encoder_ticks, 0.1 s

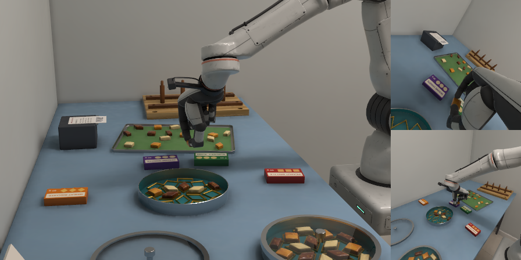R joints -5 12 109 -66 74 88, 589 -93 72, 2 -4 -100, 17 -98 4, 9, tips 24 44 155, 25 85 157, 9 63 91, -15 60 82, -31 58 74. Torso joints 377. Base. Camera 777 1225 526, -14 -94 -30, -99 15 0
1987,2181,3293,1297,2895,3047,9,24,44,155,25,85,157,9,63,91,-15,60,82,-31,58,74,377,0,0,2048

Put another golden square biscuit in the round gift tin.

1920,2208,3265,1296,2967,3080,0,25,48,153,26,81,155,9,63,91,-15,61,82,-30,58,74,377,0,0,2048
